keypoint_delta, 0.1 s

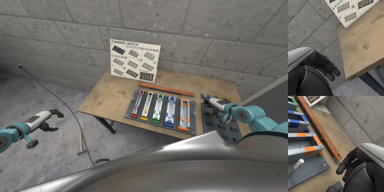R 401 557 285, -2 100 9, -18 -9 98, 16, tips 17 25 106, 17 68 108, 6 44 74. L -460 502 179, 0 99 14, -1 14 -99, 50, tips 15 -14 125, 21 -79 126, 4 -79 125. Base. Head -15 55. Camera 638, 0 82 57, 100 0 0

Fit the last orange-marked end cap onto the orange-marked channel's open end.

R531507497498500504520500496t500500500i500499500m500500500 L500500500500501496500500505t500500500i500501500m500499500
